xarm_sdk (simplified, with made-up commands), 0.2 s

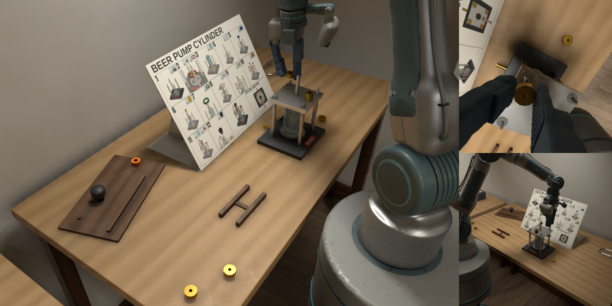R 458 -243 186, -12 -3 -99, -94 -31 13, 24. Base. Camera -65 611 695, 52 -58 -62, -75 -66 0
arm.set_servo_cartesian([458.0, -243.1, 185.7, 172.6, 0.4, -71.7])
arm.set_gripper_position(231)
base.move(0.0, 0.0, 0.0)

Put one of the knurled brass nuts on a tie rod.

arm.set_servo_cartesian([458.5, -245.8, 182.4, 172.1, 0.3, -71.7])
arm.set_gripper_position(176)
